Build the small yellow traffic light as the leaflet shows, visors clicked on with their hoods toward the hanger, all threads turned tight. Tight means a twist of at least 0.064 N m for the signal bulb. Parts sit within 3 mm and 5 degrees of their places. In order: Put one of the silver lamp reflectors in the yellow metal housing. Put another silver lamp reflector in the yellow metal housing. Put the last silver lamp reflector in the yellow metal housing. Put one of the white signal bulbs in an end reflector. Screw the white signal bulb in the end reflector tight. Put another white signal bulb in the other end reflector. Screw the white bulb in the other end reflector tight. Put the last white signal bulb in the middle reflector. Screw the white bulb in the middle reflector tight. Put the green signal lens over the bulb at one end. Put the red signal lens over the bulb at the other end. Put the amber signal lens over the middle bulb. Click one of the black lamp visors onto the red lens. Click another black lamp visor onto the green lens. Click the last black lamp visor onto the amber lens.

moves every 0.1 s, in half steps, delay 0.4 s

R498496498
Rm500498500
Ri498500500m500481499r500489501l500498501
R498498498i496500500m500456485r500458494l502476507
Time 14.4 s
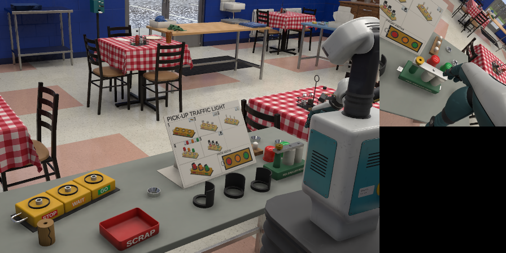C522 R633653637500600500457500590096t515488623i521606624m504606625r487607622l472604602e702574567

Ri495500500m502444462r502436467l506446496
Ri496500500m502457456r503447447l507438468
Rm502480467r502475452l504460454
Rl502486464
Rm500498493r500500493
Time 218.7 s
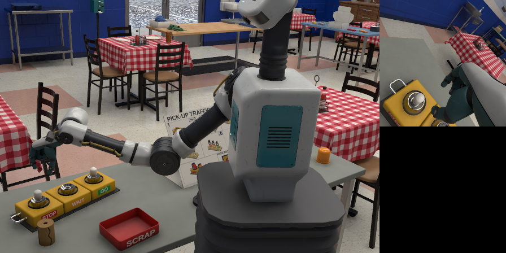C522 R385665570483598498407484534028t515517625i515576626m506544574r491540566l479539559e491647550

R551410545498506534500
R544422537499504530500
R535436528499504524500
R524452519500502518500
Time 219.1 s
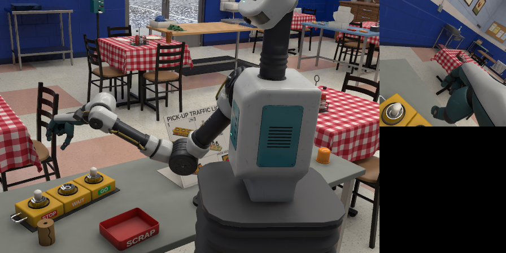C522 R394648579460592498415464538028t515517625i515576626m506544574r491540566l479539559e502652562

R513474511
hold
hold
hold
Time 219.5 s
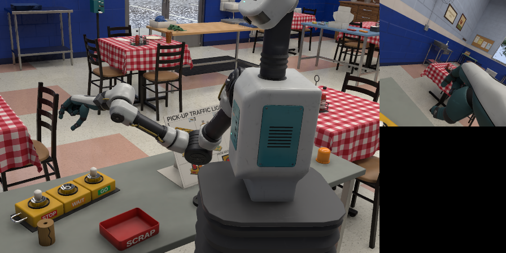C522 R402632587442581499426447541028t515517625i515576626m506544574r491540566l479539559e516650581

hold
hold
hold
R500498496
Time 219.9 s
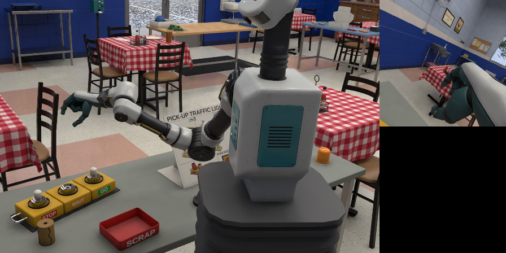C522 R402631588441580499426446540028t515517625i515576626m506544574r491540566l479539559e517649583

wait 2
R502496498
hold
B497498495
B489494482
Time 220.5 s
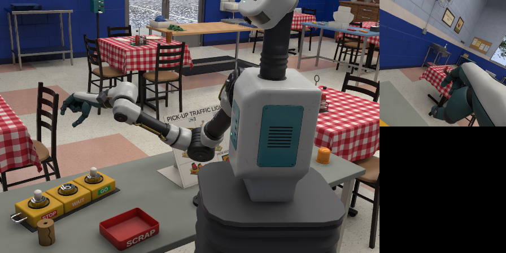C522 R402631587441581499426446540028t515517625i515576626m506544574r491540566l479539559e516649582

B478490466
B469486452
B464484444
B463483443
B468485450
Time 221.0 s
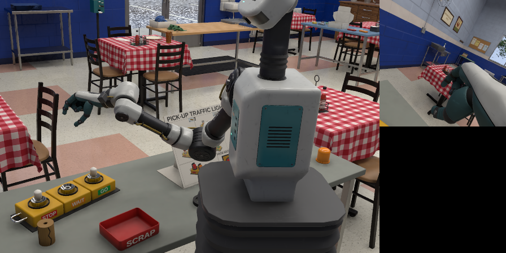C522 R407632594441581501427447543028t515517625i515576626m506544574r491540566l479539559e526649587

B475488460
B485493475
B494497488
B494496488
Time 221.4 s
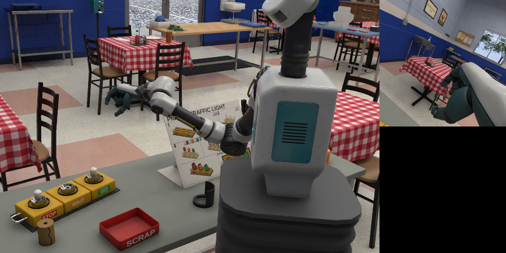C522 R438631621441580509435446553028t515517625i515576626m506544574r491540566l479539559e550649596

B488489477
B480483463
B474478453
B472477449
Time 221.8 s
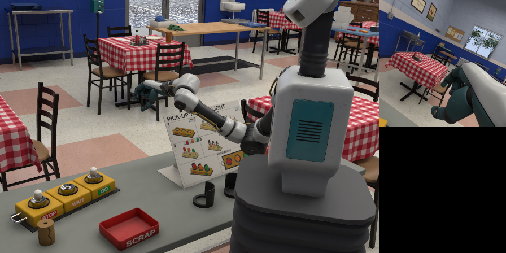C522 R456631633442580514439446558028t515517625i515576626m506544574r491540566l479539559e565650598

B472477449
B475480454
B481484464
B489491479
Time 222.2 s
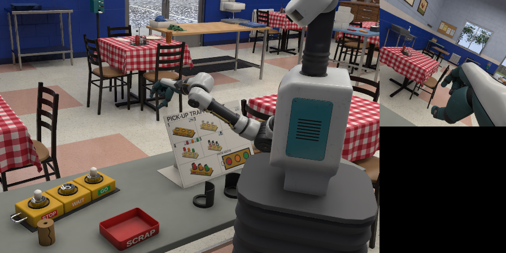C522 R477631649445581520445446564028t515517625i515576626m506544574r491540566l479539559e585648605

B496497492
hold
hold
hold
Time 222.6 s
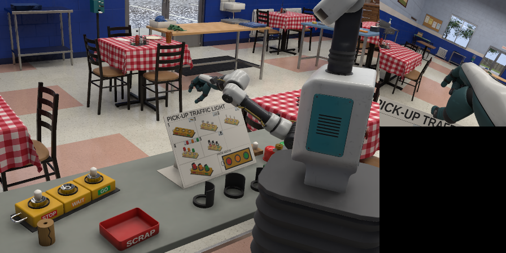C522 R514631668447580528455446571028t515517625i515576626m506544574r491540566l479539559e610649608

hold
hold
hold
R500496496
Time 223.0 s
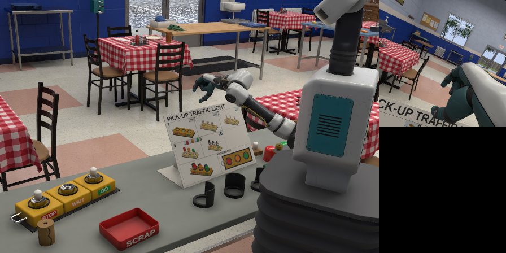C522 R513631668448581528455446572028t515517625i515576626m506544574r491540566l479539559e611649608

hold
hold
hold
R510494521504506496500
